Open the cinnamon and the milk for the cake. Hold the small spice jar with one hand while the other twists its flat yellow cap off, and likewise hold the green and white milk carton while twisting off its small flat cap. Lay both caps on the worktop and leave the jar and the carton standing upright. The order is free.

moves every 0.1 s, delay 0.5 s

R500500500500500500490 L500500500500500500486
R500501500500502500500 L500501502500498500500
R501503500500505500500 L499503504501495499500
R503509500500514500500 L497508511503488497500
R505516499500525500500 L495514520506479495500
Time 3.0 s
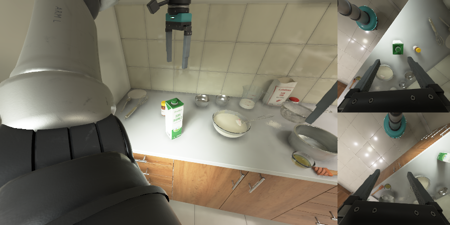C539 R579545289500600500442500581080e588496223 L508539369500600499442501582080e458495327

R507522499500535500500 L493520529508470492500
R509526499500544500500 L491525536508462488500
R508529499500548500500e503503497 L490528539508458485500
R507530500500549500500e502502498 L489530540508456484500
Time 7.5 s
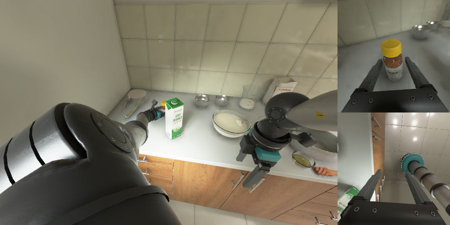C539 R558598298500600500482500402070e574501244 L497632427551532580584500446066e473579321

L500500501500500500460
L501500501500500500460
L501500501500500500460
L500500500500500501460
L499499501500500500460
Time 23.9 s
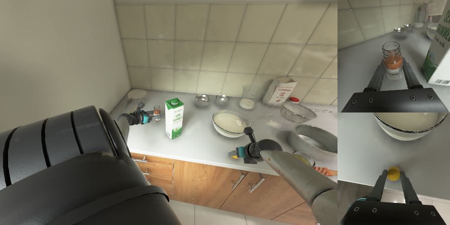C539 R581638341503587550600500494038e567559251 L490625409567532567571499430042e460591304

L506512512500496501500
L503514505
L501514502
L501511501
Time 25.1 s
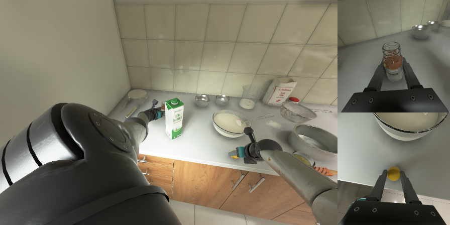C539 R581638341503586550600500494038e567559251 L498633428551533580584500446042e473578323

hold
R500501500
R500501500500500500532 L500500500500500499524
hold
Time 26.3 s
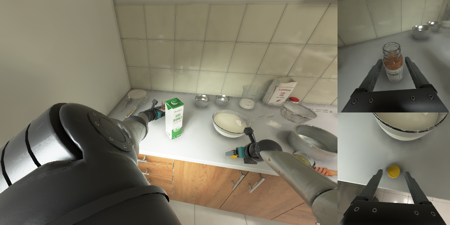C539 R581639341503586550600500494069e567559250 L497632428551532580584500446066e473577323

R498491500 L494501491
R498480499499505502500 L489500482
R495470499498510506500 L485499474
R490462497496519511500 L482495468500501500500
R485458496494529515500 L481490464500503500500
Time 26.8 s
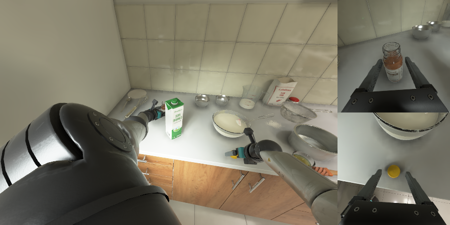C539 R581639341503587550600500494070e566559251 L497633428551532580584500446066e473577323

R482455493493536518500 L482483460501506499500
R480455490492540519500 L484477458501509499500
R480456486491543518500 L488472456501511499500
R479457484491544517500 L491469455501512499500
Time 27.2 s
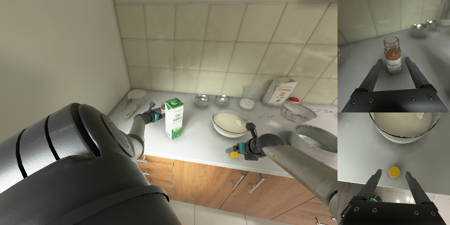C539 R580631340503588548599504487070e572553249 L493633420551533580584500446066e470589310

R480457482491544515500 L495467455501513499500
R481457480491545513500 L500465455501513499500
R481457478491545511500 L506464456501513498500
R482458477491545510500 L511465458501513498500
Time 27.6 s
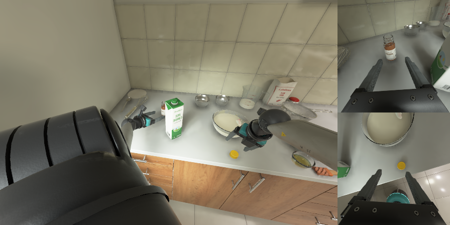C539 R572610336502593535571523434070e576535250 L484625401558533574579500438066e456597288

R483460476491545508500 L513469464501511498500
R483461475491545507500e493469497 L514474471501509499500
R484465477491540505500 L511481481501507499500
R487472481492533503500 L507489490501504499500
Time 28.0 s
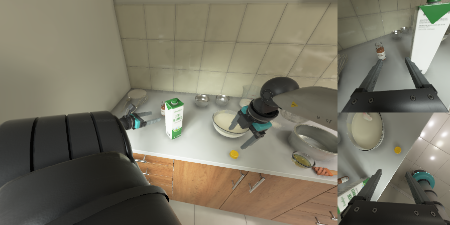C539 R564593329502597523518522404070e576525250 L483613383569533564568500427066e448596278

R491481488495523502500 L504495496500502499500
R495489493497513501500
hold
R499499500500501501500
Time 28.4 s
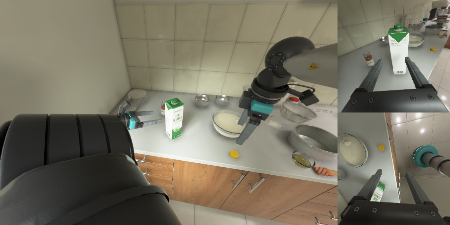C539 R557576319501600509452509413070e575511248 L488600367579531553556500417066e442594269

R500500500
R501500500500500500500
hold
hold
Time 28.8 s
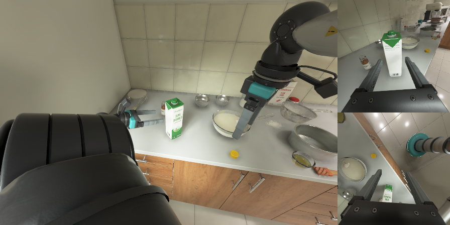C539 R553566313500600501424501435070e572504247 L490597364581530550553499415066e442594269

L501501501500500500514
L504503503
L510506507
L515508510
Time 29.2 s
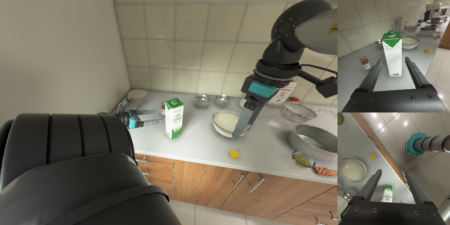C539 R553566312499600501423500436070e572504247 L490597364581530550553499415066e442594269

L521511513501501500500
L525512516
L527511517
L527510516
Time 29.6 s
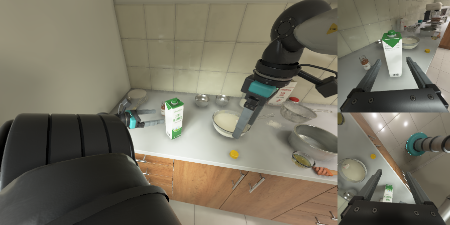C539 R553566313500600501423500436070e572504247 L490597365581530550553499415078e442594269

L525509515500500501500
L523506514
L518504511
L514502508
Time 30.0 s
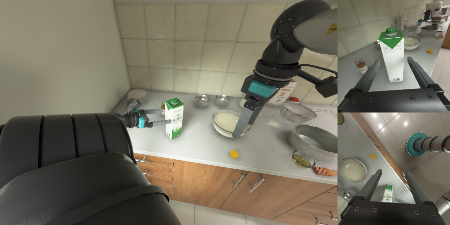C539 R553566313500600501424500436070e572504247 L499602371582529550552500415080e446596275

L508501505
L504500502
L501500501
hold
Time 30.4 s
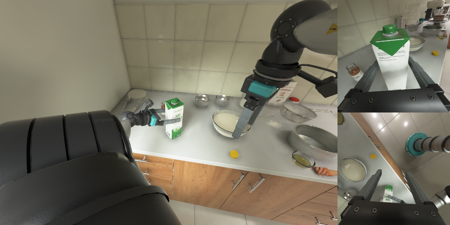C539 R553566313500600501424500436070e572504247 L510605377582530549552500414080e452597282

hold
L501499500500500500460
L501499500500500500460
L501499501500500500460
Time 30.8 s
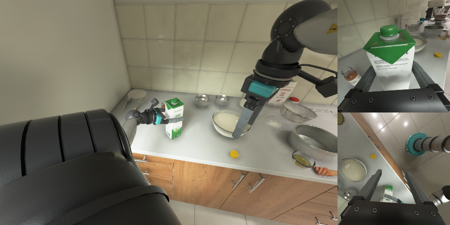C539 R553566313500600501424500436070e572504247 L514606380582530550552500414080e455597284

L500500501500500500460
L500500500500500500490
L500500500500500500490
L500500500500500500490
L500500500500500500490
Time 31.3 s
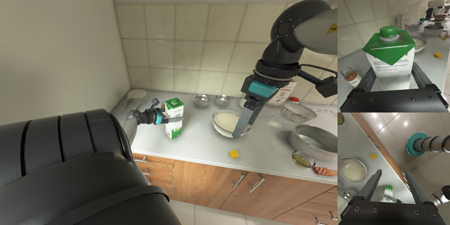C539 R553566313500600501424500436070e572504247 L514606380582530550552500415069e455597285

hold
hold
hold
hold
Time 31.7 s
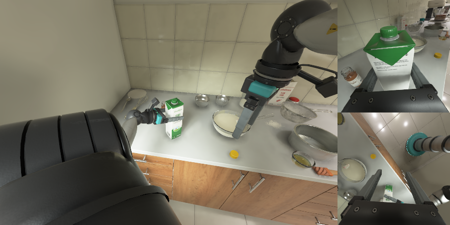C539 R553566313500600501424500436070e572504247 L514606380582530549552500414066e455597285

L500496500
L500491500
L500483500
L500476501
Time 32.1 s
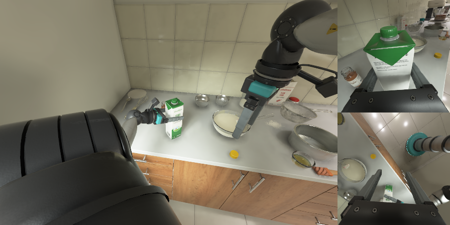C539 R553566313500600501424500436070e572504247 L514606380582530549552500414066e455597285

L500478500
L500484500
L499491499
hold
hold
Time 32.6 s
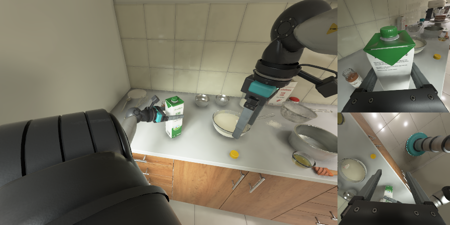C539 R553566313500600501424500436070e572504247 L514602380581531549552500414066e454597285

L500498500
L501498499
L502498497500501500500
L505498493500502500500
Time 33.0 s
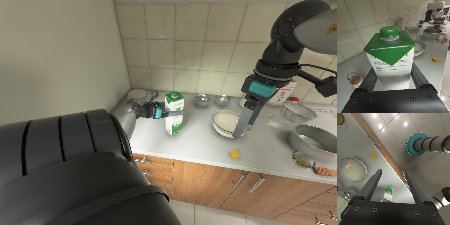C539 R553566313500600501424500436070e572504247 L514597380581530549552500414066e453596286

L511499485500505500500
R500500499 L518499476500508500500
L524499468500511500500
L528500462500513499500
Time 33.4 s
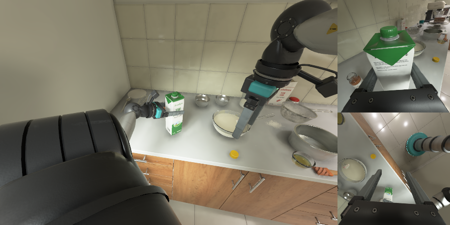C539 R553566313500600501424500436070e572504247 L515597380582530549552500414066e453596286

L529500459500514499500
L529500457500514500500
L528500457500514500500
L527500457500515500500
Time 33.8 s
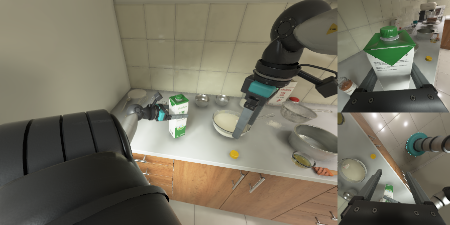C539 R553566312500600501424500436070e572504247 L521597372586530542544500410066e453597285

L527499458500514500500
L527500457500514500500
L525500457500514500500
L525499456500515500500
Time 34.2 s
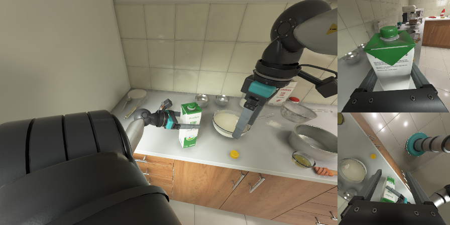C539 R553566312500600501424500436070e572504247 L533598355593530523525500403066e453598281

L525499456500514500500
L524500458500514500500
L519500463500512500500
L515499470500510500500
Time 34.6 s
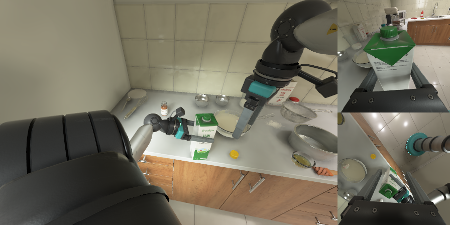C539 R553566312500600501424500436070e572504247 L545599337595530504504500400066e455599279

L510499480500506500500
L505499490500503500500
L501499496
hold
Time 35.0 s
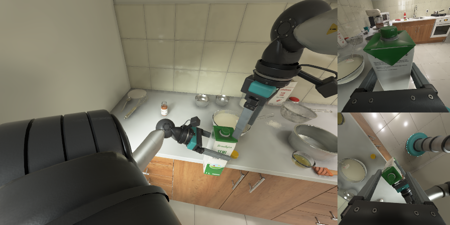C539 R553566312500600501424500436070e572504247 L556599318594530483483500402066e457600279

hold
R499502500500500500479
R499505501
R498510502
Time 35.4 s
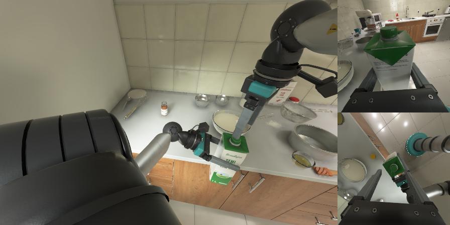C539 R553566312500600501424500436070e572504247 L560599311592530476475500403066e459600279

R497514503
R497517502499500500500
R498518502
R499516501
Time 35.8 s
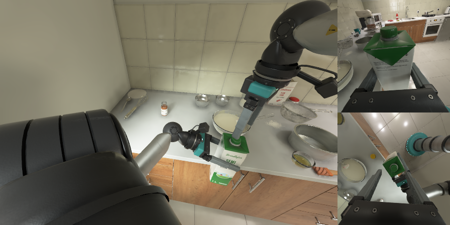C539 R553567313500600501424500436060e572505247 L560599311592530476475500403066e459600279

R499512500
R500507499
hold
R500501500
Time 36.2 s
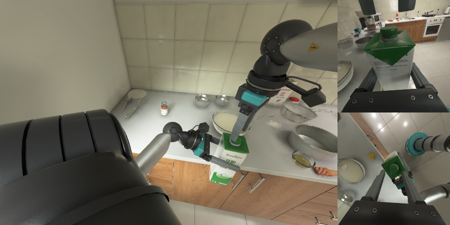C539 R552574314500600500423499436049e572508249 L560600311592530476475500403066e459600279

hold
hold
hold
R500502498500500500460
